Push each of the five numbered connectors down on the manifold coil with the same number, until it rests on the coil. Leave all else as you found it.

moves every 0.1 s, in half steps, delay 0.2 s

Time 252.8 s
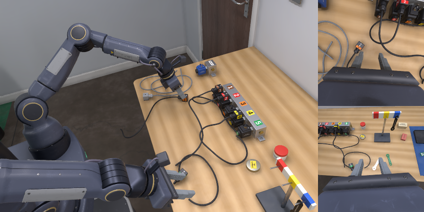C543 R496653328566571526537500407046e399564291 L499686459538593501522492403046e405607471

L515498540506550454500
L511502545510542454500
L506512539511530464500
L504522524506514480500
L500522507503506492500
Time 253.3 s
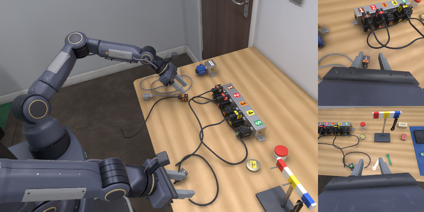C543 R496652328566571526537499407046e399564291 L503687469565573480473498404046e389626489

L499514502
L498504499
hold
hold
L498500499
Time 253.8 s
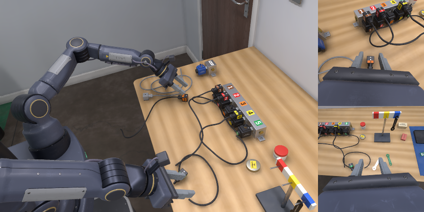C543 R496653328566571526537499407046e399564291 L503690470567571479470500405046e388630490

hold
hold
hold
L499496497
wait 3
L496508500501498498492
L496518500501494498500
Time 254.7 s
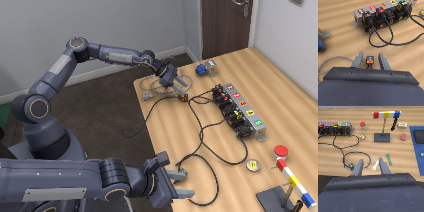C543 R496653328566571526537499407046e399564291 L503690470567571479470500405046e388630490

L498532499500494500500
L502540497500494500500
L504546498
L504538498
L504528498
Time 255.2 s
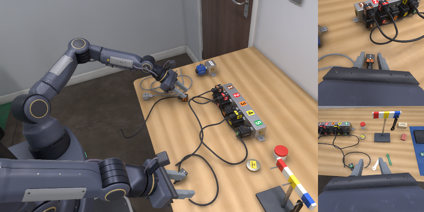C543 R496653328566571526537499407046e399564291 L503697469568571482474500403038e389631490

L503516499
L501506498
L498502499
hold
L498498499500500500462
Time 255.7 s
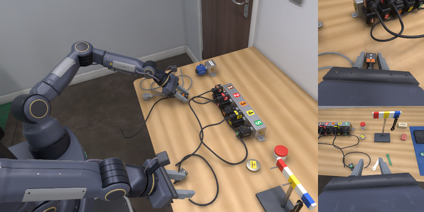C543 R496653328566571526537499407046e399564291 L505703469568571482475500403038e391635490

hold
hold
hold
hold
L498490499
L498478499
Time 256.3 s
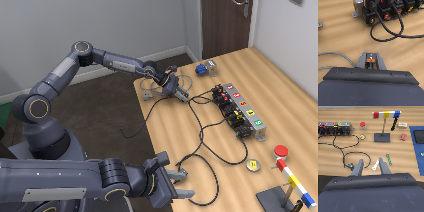C543 R496653328566571526537499407046e399564291 L505703469568571482475500403027e391635490

L498454499
L498436499
L498438499
L498456499
L498476499
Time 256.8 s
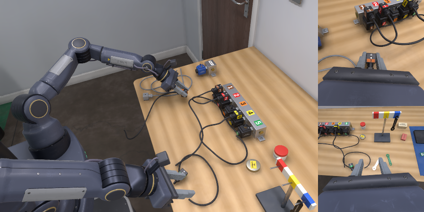C543 R496653328566571526537499407046e399564291 L504693469568571482475500403027e390630490

hold
hold
L504490493
L510480485500496500500
L522460466500490500500
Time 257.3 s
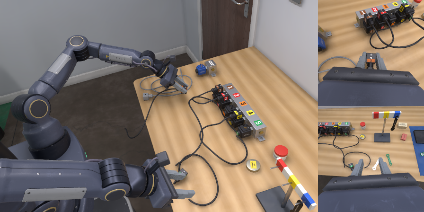C543 R496653328566571526537499407046e399564291 L504689469568571482475500403027e389627489

L531446451500486500500
L543438437500484500500
L551440435500482500500
L559448438502480501500
L565458439502480501500
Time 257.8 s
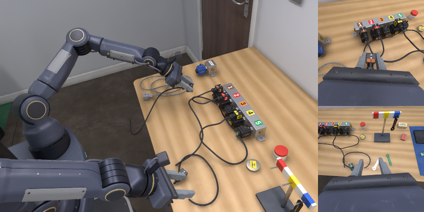C543 R496653328566571526537499407046e399564291 L512678458570571489484499401027e396616482

L573474445500476500500
L580492449501474498500
L586508455501472498500
L586518462501472498500
L585528467500474500500
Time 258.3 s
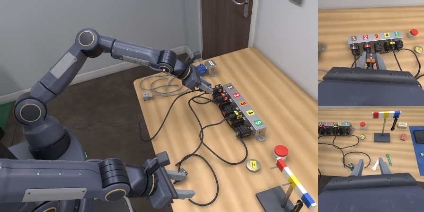C543 R496653328566571526537499407046e399564291 L531671444570571503505500400027e414610463

L579534472500476500500
L557540482501482498500
L534544488501488498500
L513536499
L502528501
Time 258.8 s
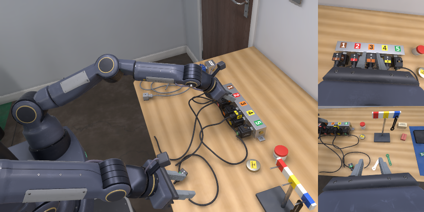C543 R496653328566571526537499407046e399564291 L551681436568571518525500403027e434628436

L498514503
L496508502
hold
hold
hold
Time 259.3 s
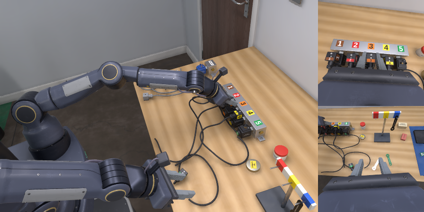C543 R496653328566571526537500407046e399564291 L552685436568571518526500403027e435631435

hold
hold
hold
hold
L496498502
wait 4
L497502501
L497506501
L496512502
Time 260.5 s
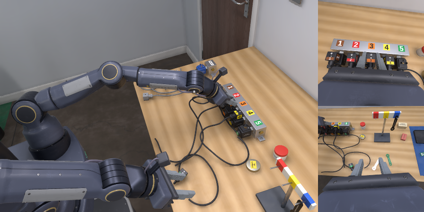C543 R496653328566571526537499407046e399564291 L552685436568571518526500403027e435631435

L496516502
L497520501
L496528502502498501500
L496532502
L496534502
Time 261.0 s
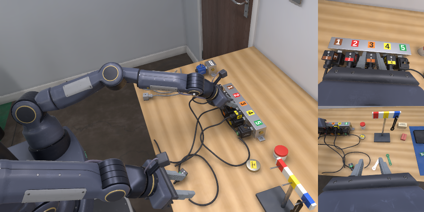C543 R496653328566571526537500407046e399564291 L552688436569570518526500403027e435633435

L496536502
L496524502
L493512503
L493504503
L494496501
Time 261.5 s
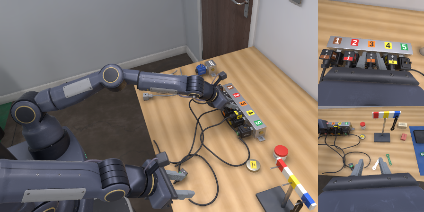C543 R496653328566571526537499407046e399564291 L552690436569570519526500403027e435634435

hold
L494494501
hold
hold
R503502502501502498500 L494494501500500500519
R514508504500504496500
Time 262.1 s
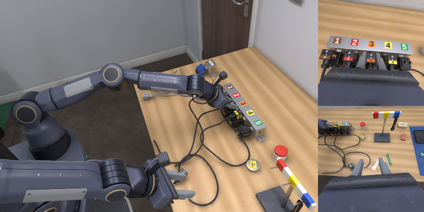C543 R496653328566571526537499407046e399564291 L552690436568571518526500403027e435634435

R537522509499506490500 L493488503
R554536516501510484500 L492480502
R562550533504504479500 L490464501
R556554550508496479500e616518582 L485446498
R534556569515484484500e608528564 L467436503500504500500
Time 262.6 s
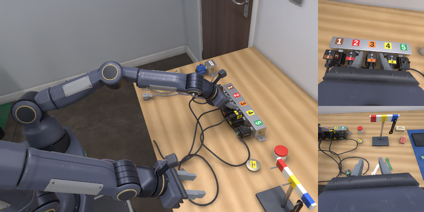C543 R505658330572565523532497405046e409563299 L551687437568571518526500403046e435632436

R507550585518472490500 L445444512500510500500
R480550591519466503500 L420456525501516498500
R456546591520462513500 L405472530499522497500
R436540582518460524500 L398484537498524499500
R422536574516462531500 L399490542498526499500
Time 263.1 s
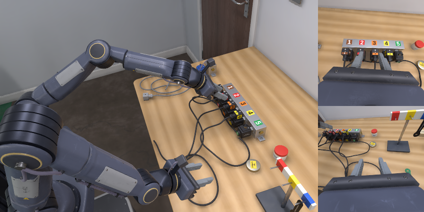C543 R509673350570556545550507414046e433569312 L539674439570570513518501402046e426615448

R427540555511468531500 L407496552498528499500
R436550540509476527500e537530490 L412504563498530499500
R460550522505486518500 L418510569498530499500
R480540509502494508500 L420514570498532499500
R493522503 L424514575499532497500
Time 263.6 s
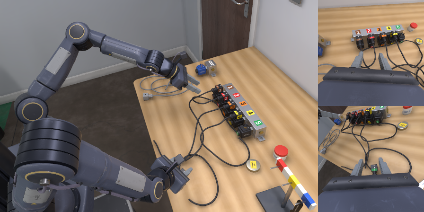C543 R492685365540562567566531432046e443577307 L514674454572569494492500400046e399607475

R498508499 L430518576499530497500
R498502499 L436522578499530497500
L442524577499528497500
L456520557499522497500
L471512534499514497500
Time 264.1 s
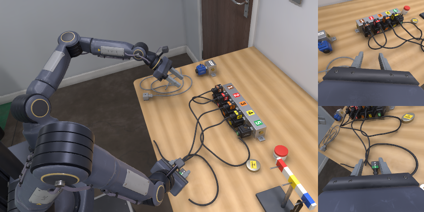C543 R492689365539563568567532433046e446579308 L498678472570568477469500405046e381622491

L487504513
hold
hold
hold
hold
hold
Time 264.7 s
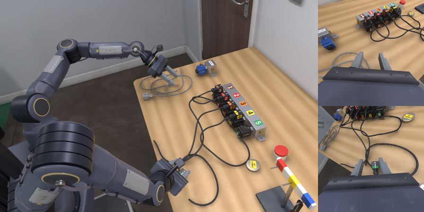C543 R492689365539563568567532433046e446579308 L493681478568567471461500408046e374633496

R499500497 L502498497
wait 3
R500504496500500500496
R502512494497500501494
R504524493
R507532497497500501500
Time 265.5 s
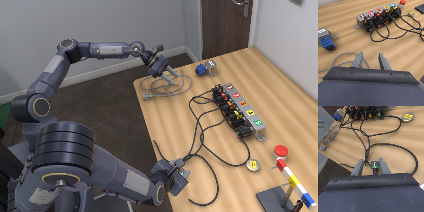C543 R492689365539563568567532433046e446579308 L493681478568567471461500408046e375633495

R503538502497500501500
R502534508
R498528511
R498524511
R497518508
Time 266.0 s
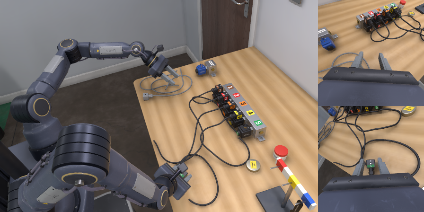C543 R493697365538565566567530432040e452585311 L493681478568567471461500408046e375633495

R500512504
hold
hold
hold
R498500499500500500460
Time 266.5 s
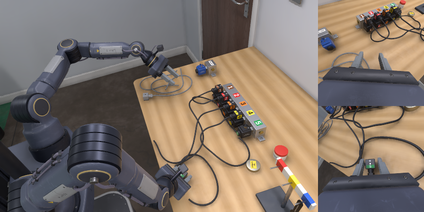C543 R493702367538565566567530432040e456588314 L493681478568567471461500408046e375633495

hold
hold
R498498499
hold
hold
R498494499
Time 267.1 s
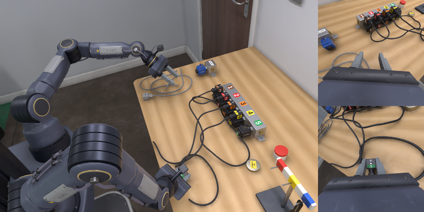C543 R493702367538565566567530432027e456588314 L493681478568567471461500408046e375633495

R498490499
R499476502495500497500
R503458507488498492500
R505442510480498490500
R504436512476498489500
R506434513474498488500
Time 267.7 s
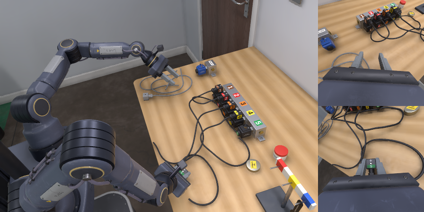C543 R494696368540567563568524431027e449581315 L493681478568567471461500408046e375633495

R507432514474498488500
R507442512478500490500
R505456508484500492500
R501474503492500495500
R500488500
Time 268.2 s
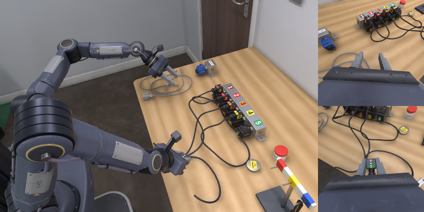C543 R496681371545575549570504429027e436571316 L493681478568567471461500408046e375633495

hold
hold
hold
hold
hold
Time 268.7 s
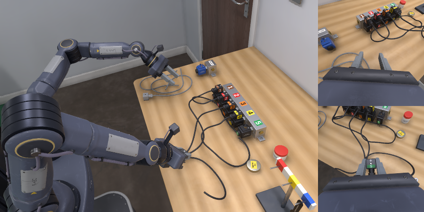C543 R496678372547575546570500429027e433569317 L493681478568567471461500408046e375633495

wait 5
R504502505496494500500
R511504509494488498500
R519508512491482499500
R522508514489480498500e555548428
R529504514490478496500
R524504518490478496500
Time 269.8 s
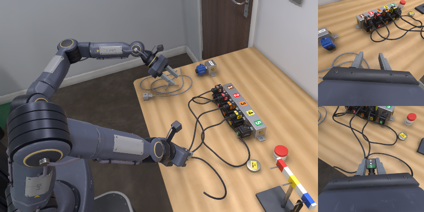C543 R498679374543577546575497434027e438573311 L493681478568567471461500408046e375633495

R533508523486472496500
R547512535482462495500
R557518544490464501500
R562522552503476507500
R560522558517492514500
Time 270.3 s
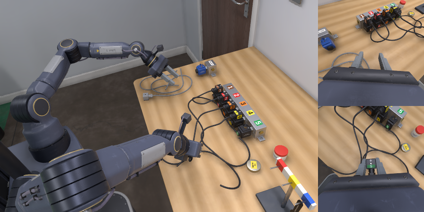C543 R507682379535582545588487455027e452589298 L493681478568567471461500408046e375633495

R562522563528502520500
R565524565534508524500
R565522565536512525500
R563518561533514523500
R560514558529518518500
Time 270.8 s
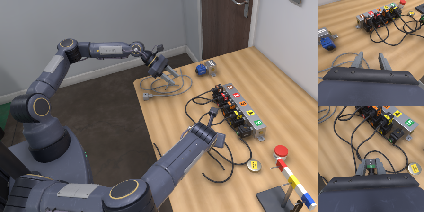C543 R524688394519578560592507462027e469618298 L493681478568567471461500408046e375632495

R556504546517528511500
R548492526500540500500
R541480514487548491500
R539474506481554488500
R540472504479556489500
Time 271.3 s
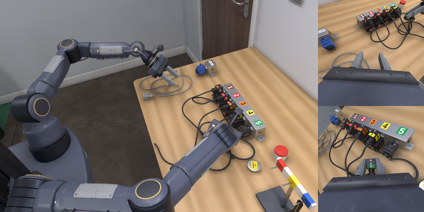C543 R540691407526569567578525443027e474627312 L493681478568567471461500408046e375632495

R540470500479556489500
R543470496481552488500
R544476495485546490500
R543486492487538494500
R543494492490532496500
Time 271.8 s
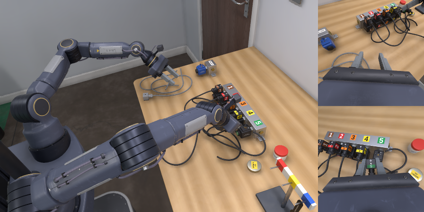C543 R549686408554575538550509414027e468609334 L493681478568567471461500408046e375632495

R533498493495524497500
R522498495497516498500 L499498497
R509496496
hold
R499498497500502500500
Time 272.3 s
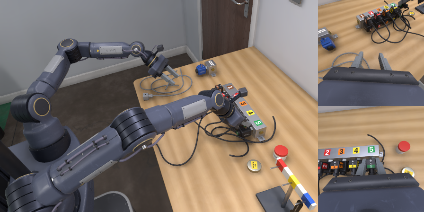C543 R558685407563576518527501404027e466613348 L493681478568567471461500408046e375632495

R499498497
hold
hold
R499500497501500498500
R501504498
